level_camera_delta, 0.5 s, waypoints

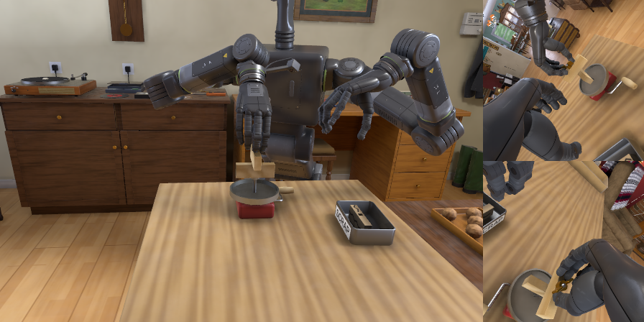R 48 225 731, 0 100 0, 8 0 -100, 23, tips 11 27 124, 21 64 125, 4 66 125, -13 60 121, -28 63 109. L 230 180 705, -16 95 -26, 99 14 -8, 63, tips 15 -8 124, 21 -85 126, 4 -85 125, -13 -86 122, -27 -87 110. Base. Camera 1153, 1 34 94, 100 -3 0

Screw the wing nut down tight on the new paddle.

R501500499500515500486t504503499i500500500m499499500r500500500 L501500500t500500500i499500499m500500500r500500500l500497499 B500500500
